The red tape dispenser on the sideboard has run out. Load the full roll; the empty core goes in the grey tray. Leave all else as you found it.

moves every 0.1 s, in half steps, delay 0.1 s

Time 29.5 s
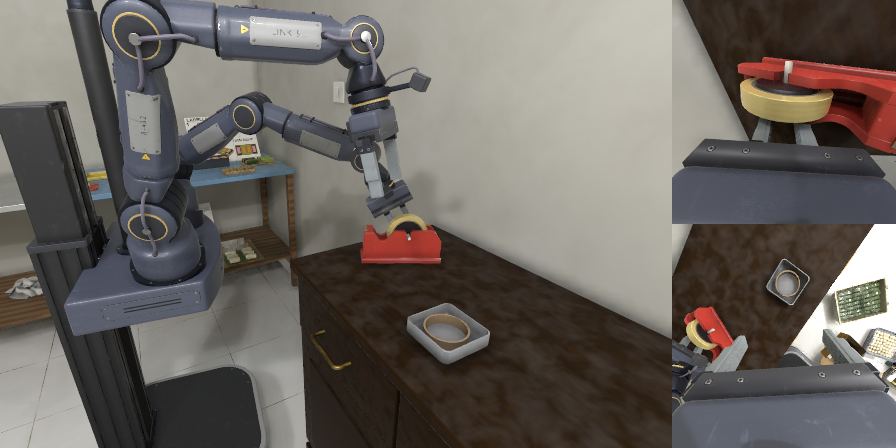C523 R522550403524597490461500408110e430488397 L547602475549587499413549501028e445526493

L474446505500500500540
L473434509500500500540
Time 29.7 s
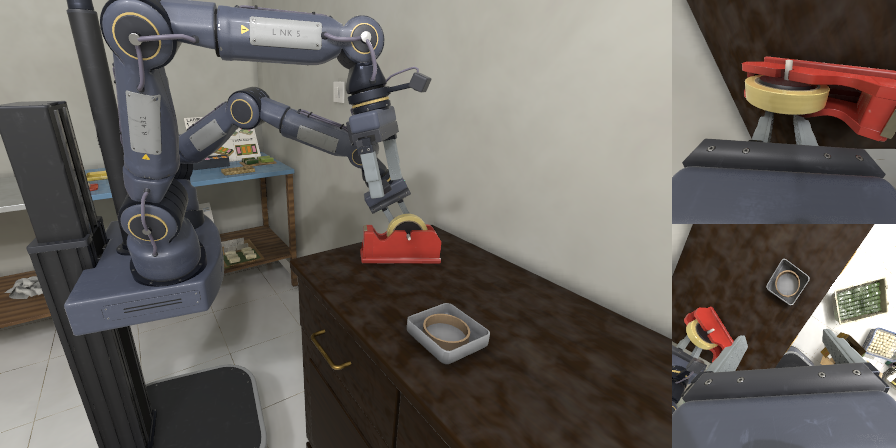C523 R522550403524597490461500408110e430488397 L544596476549587499413549502028e442521494

L479422511500500500540
L488420515500500500540
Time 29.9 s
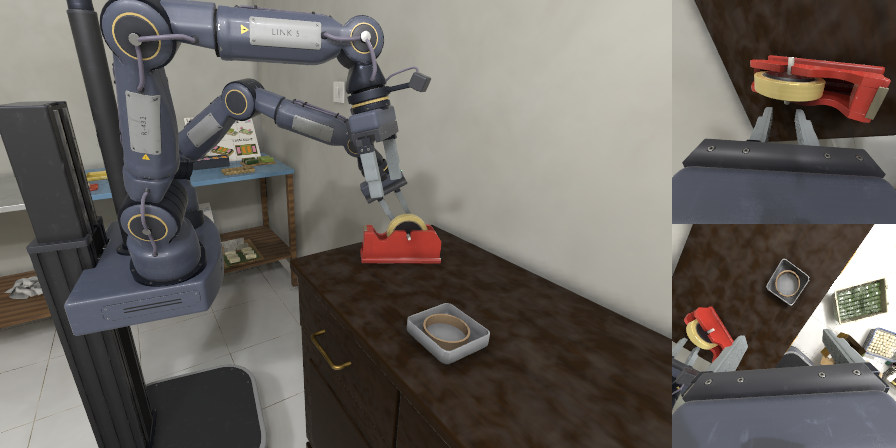C523 R522550403524597490461500408110e430488397 L542589477550587499413550502047e439516495

L492426514500500500540
L494442511499500502529
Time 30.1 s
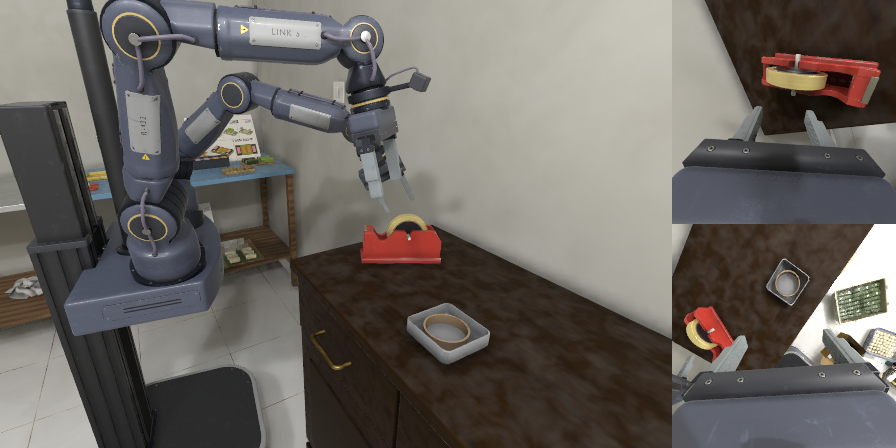C523 R522550403524597490461500408110e430488397 L542581478550587499413550502068e437513497

L495460507
L498474506500500500500
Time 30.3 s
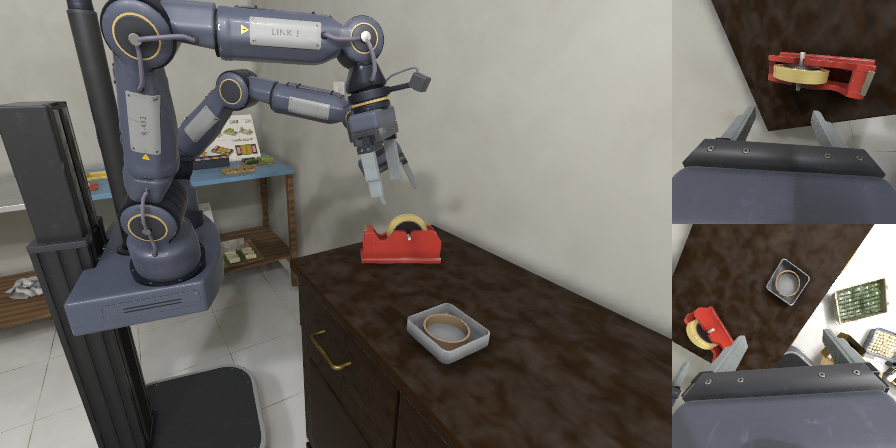C523 R522550403524597490461500408110e430488397 L541576479549587499413549501090e437512498

hold
hold
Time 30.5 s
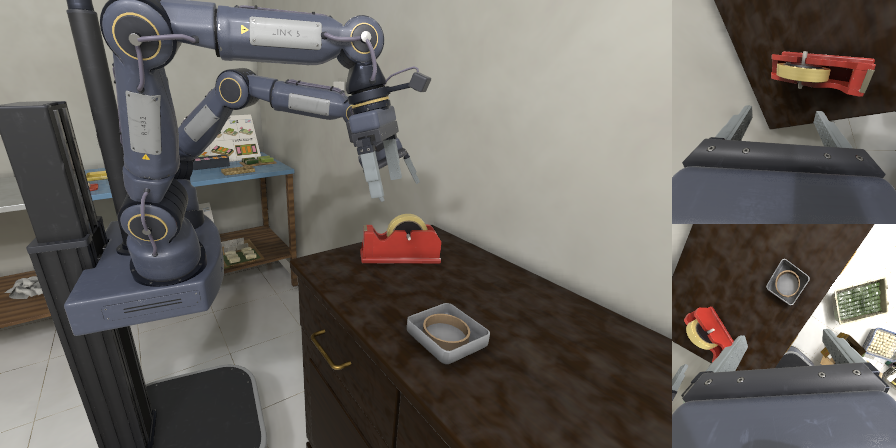C523 R522550403524597490461500408110e430488397 L541575479549587499413549502090e437512498

hold
hold
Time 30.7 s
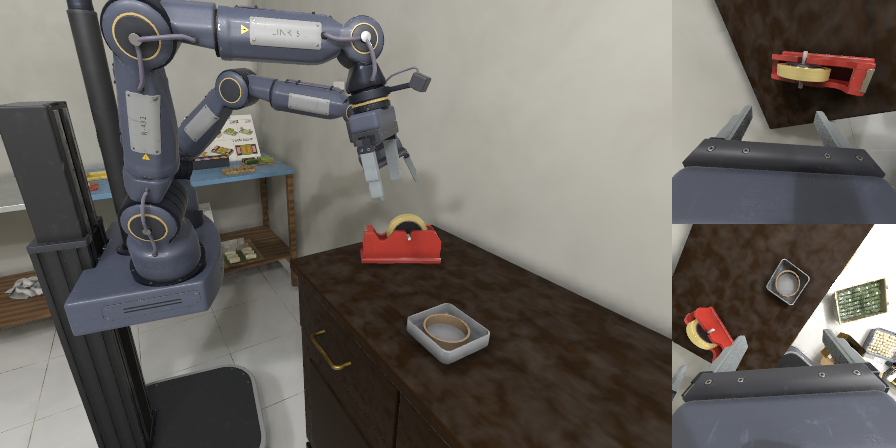C523 R522550403524597490461500408110e430488397 L541575479549587499413549502090e437512498

hold
hold
